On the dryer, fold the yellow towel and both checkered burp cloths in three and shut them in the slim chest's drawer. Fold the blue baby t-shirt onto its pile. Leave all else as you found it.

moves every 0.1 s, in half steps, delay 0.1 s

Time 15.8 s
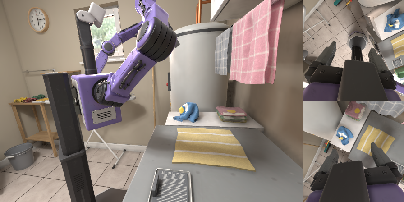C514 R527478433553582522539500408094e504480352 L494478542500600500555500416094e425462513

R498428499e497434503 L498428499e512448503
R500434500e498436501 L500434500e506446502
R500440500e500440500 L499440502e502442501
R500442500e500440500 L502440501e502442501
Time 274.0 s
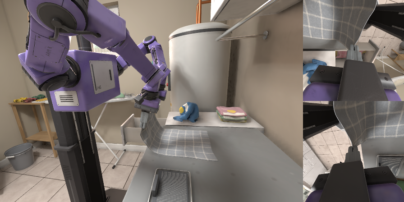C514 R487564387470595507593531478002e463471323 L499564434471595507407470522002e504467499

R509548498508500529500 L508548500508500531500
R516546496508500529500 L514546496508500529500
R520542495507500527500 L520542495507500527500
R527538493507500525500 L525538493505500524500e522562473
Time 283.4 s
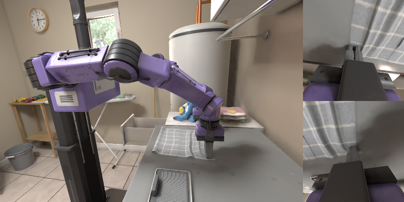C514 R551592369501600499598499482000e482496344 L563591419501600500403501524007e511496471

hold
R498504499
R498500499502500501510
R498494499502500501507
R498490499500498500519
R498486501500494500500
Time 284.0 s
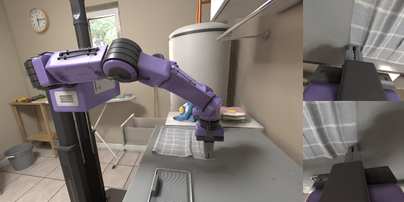C514 R551591369500600500598500482020e482495344 L563591419501600500403501524007e511496471

R496486501499488502528
R493488502499486502500
R493490504500486500500
R495494503500490500500
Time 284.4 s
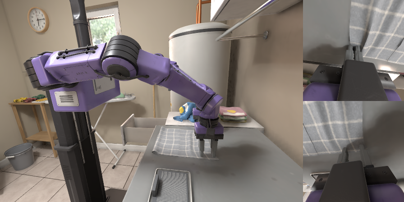C514 R550589369500600500599500488034e482493343 L563591419501600500403501524007e511496471

hold
hold
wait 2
R506502500500498500500
R511502499500496500500
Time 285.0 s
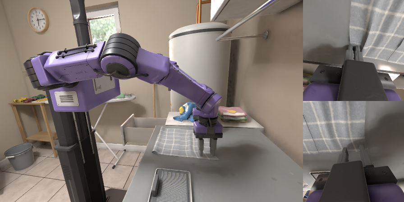C514 R549589369500600500600500491034e481493343 L563591419501600500403501524007e511496471

R517506499500492500500
R519508499499490502500
R515514498499490502500
R511516499499490502500
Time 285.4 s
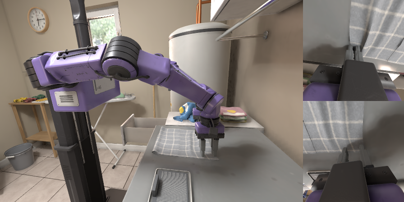C514 R552590369500600500600500495034e482496345 L563591419501600500403501524007e511496471

R506518500500494500500
R504516501
R502510501
hold
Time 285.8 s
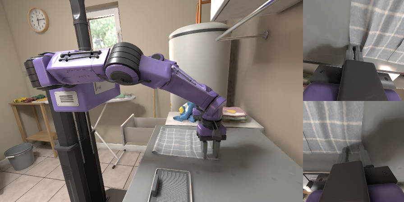C514 R553592369499600500600501498034e483498346 L563591419501600500403501524007e511496471

R500506500
hold
hold
R500506500500500500492
hold
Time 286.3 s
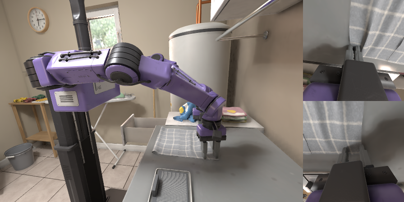C514 R553592369500600500600500498027e483498346 L563591419501600500403501524007e511496471

hold
hold
R500506500501500502493
hold
R500506500499500502490
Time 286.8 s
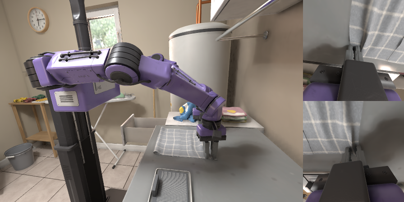C514 R553592369500600500600500498019e483498346 L563591419501600500403501524007e511496471

hold
hold
R498506499500500500500
R498506499500500500495
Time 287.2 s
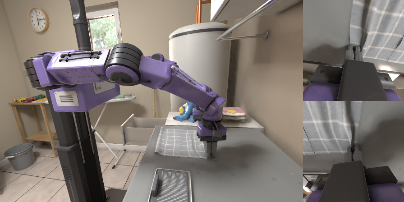C514 R553592369500600499600500498009e483498346 L563591419501600500403501524007e511496471

hold
hold
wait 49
R498500499501500498500 L498498501501500498500
R496492501500502492500e490482476 L495490503500500494500
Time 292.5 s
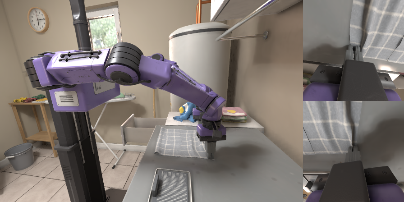C514 R553592369500600499600500498002e483498345 L563591419501600500403501524007e511496471

R489480501500502485500 L491478504498500485500e501452525
R485466502498504477500 L484466504495498480500e495428530
R480458503500504473500 L478460504493498475500e493418531
R478456504498504472500 L476456505493498473495
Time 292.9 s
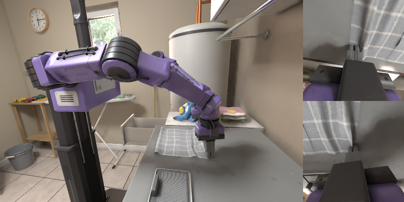C514 R551588369510600499599490496002e480491340 L562588420509600498403510523003e510487474

R474458505500506473500 L471456506493500473500
R471462506497506474500 L471458508493500475500
R476472505500506479500 L475468507495500480500
R484482504
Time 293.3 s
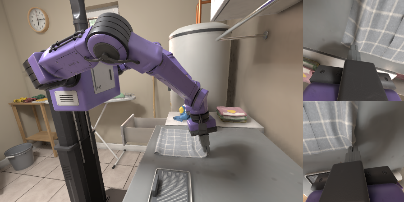C514 R548583370522598498597478494002e476479337 L558582421522598495405522522000e507474476

hold
hold
hold
hold
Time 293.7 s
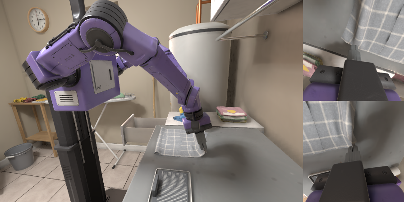C514 R546581370526597498596474493002e475477336 L556580421525597495406526522000e506472475

hold
hold
R502502501501500502500 L505500497501502502510
R507508498501500504500 L512502495502504507516
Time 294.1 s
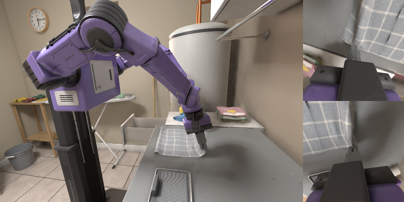C514 R546581370526597498596474493002e475478336 L556580421525597495406526522000e506472475

R513514498502498509500 L519506491502506513500
R518520497500498513500 L524510488503508518524
R519522499501498517500 L527514487504510522500
R519524499501498517500 L527516487505510524521
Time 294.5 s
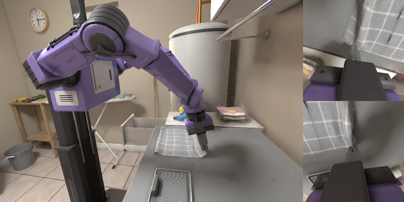C514 R548583370521598498597479493002e477482337 L559581420519598496405520525023e509478476

R519524499501496519500 L527520487507510525500
R516526501501496517500 L525522486508510523503
R513524500502496515500 L518522487507510521500
R508520502502498513500 L514520489506508516500
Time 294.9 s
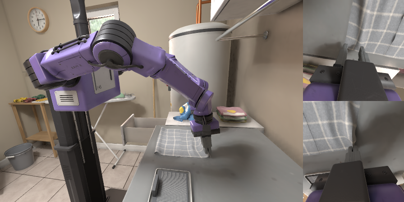C514 R551587370511599499599489495002e480489340 L563584417505600499405505532034e510490472

R504512501
hold
L500502500499500502500
hold
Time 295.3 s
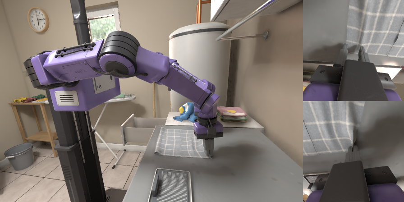C514 R552589370507600500600493495002e481492342 L564586417500600500406500534034e510495470

R500500500
hold
L502502501
L503504505
L504506509500498500500
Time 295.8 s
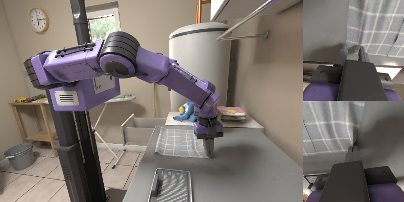C514 R552589370507600500600493495002e481492342 L565586417500600500406500533034e510495470

L504512514500496500500
L506518516500494500500
L504524514500494500500
L504526509
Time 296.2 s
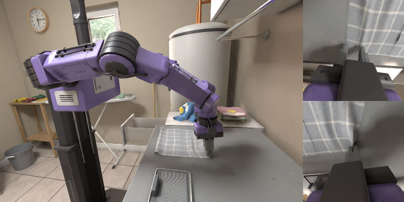C514 R552589370507600500600493495002e481492342 L565588419500600500405500532034e511496470

L501524504
L500520500
L498514499
hold
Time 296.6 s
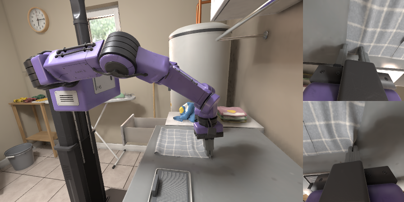C514 R552589370507600500600493495002e481492342 L565592419500600500405500530034e510498470

hold
hold
L500506500500500500490
hold
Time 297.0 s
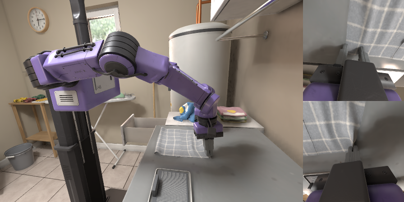C514 R552589370507600500600493495002e481492342 L565592419500600500405500530024e510498470

hold
hold
L500506500500500500490
L500506500500500500490
L500506500500500500497
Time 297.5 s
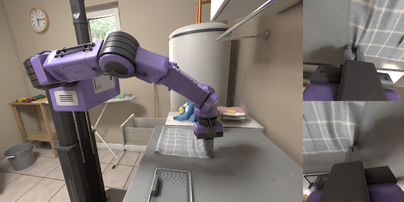C514 R552589370507600500600493495002e481492342 L565592419501600500405501530014e510498470

hold
hold
hold
L500506500499500502494
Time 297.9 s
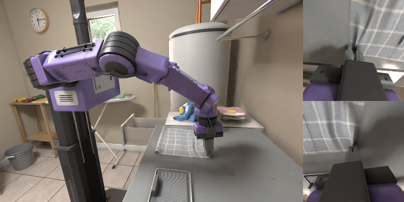C514 R552589370507600500600493495002e481492342 L565591419501600500405501530003e510498470

L500506500499500502494
L498506499
hold
hold
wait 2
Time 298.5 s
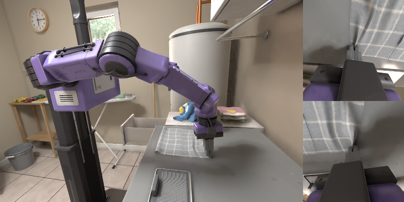C514 R552589370507600500600493495002e481492342 L565591419500600500405500530003e510498470

hold
L498506499500500500500
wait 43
R500498500501500498500 L498500501499500498500
R498494501499500496500 L494492500498500491500
R494486500499502489500 L489478503494500484500
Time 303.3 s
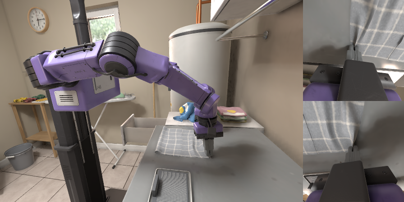C514 R552589370508600500600492495002e481492341 L565591419502600500405502530003e511497470

R489480503498504485500 L484466504492500477500
R482474503497506480500 L479458507491500474500
R478470504498506479500 L473456507491500472500e489410532
R473468507498506477500 L471456508491498472500
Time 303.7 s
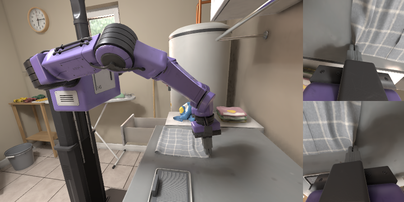C514 R550586370515599499599485494002e479485339 L563587420512599497405513530003e510485475

R469466508497506474500 L469458508491498472500
R467466507497506474500e473426499 L468462509491498472500
R462468508498508472500e475426507 L466466509491498472500
R460470509497508474500 L464468510491498474500
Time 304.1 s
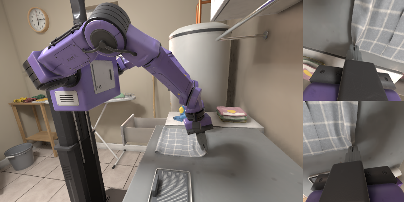C514 R546581371528596497595472491002e475474338 L559581421527596492408528528003e506471476

R460472509497506474500 L460472509491498474500
R457474511497506476500 L459474511492498477500e429420427
R455478510497506476500 L456476514492498477500e421430415
R454480509496506478500 L456480516494498477500e430444432
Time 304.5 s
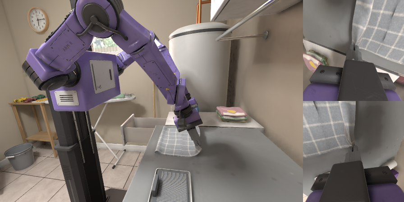C514 R540577373541591494590459488002e472464343 L553577422540591488413541526003e497459466

R453484511497506476500 L453484518494498477500e458462473
R453490511497506476500 L454492516493498479500e493482519
R454496514497506476500 L455496512493498479500e518496547
R456502514496506478500 L457500511492498479500e529508552
